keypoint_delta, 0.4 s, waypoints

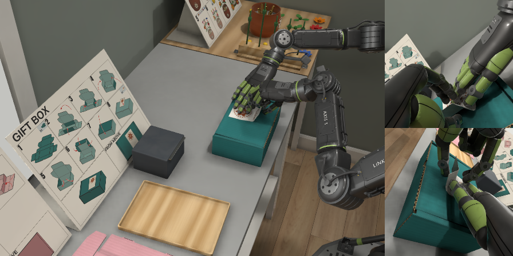R 224 905 1169, -11 98 -14, -58 -18 -79, 29, tips 54 105 75, 27 143 97, 5 155 101, -18 145 98, -40 123 85. L 213 842 1083, -37 92 15, 84 40 -36, 23, tips 16 -25 125, 23 -62 125, 7 -64 125, -10 -41 64, -22 -40 58. Base. Camera 948, 1 65 76, 100 -1 0

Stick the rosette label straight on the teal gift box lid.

R499511495503498500520508523t503499500i500493507m498490510r499498502l500500500 L508484496515506493493498503t499504500i500490500m499491500r500500502l500500500 B499499500
